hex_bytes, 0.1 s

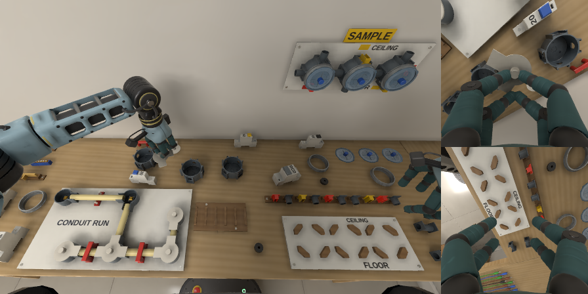R 441 405 170, 0 100 0, 35 0 94, 49, tips 18 -33 131, 19 33 131, -19 33 131, -19 -33 131. L -187 499 377, 0 100 1, -78 0 63, 7, tips 18 12 130, 19 -11 131, -19 -4 130, -19 6 130. Base. Head 0 52. Camera 1476, 0 79 61, 100 0 0

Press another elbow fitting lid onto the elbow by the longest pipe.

8008008008008008008ED8008008008008008008008008008008008008AF7B8802802801A02FFF800800800800800800800800800800800800800800800800800
